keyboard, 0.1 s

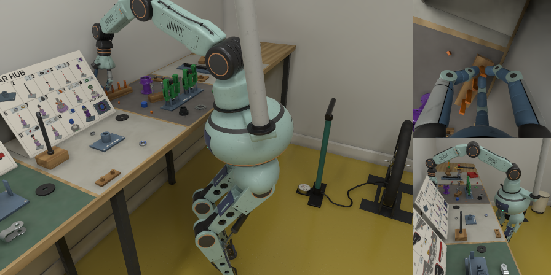R -502 560 1478, -12 98 -13, -73 0 68, 13, tips 0 -15 146, 13 8 146, -12 7 147. Base. Camera 1428, -2 50 87, 100 4 0

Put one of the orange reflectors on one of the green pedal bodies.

> x9 thumb 0 1 0 index -1 -1 0 middle 1 -1 0
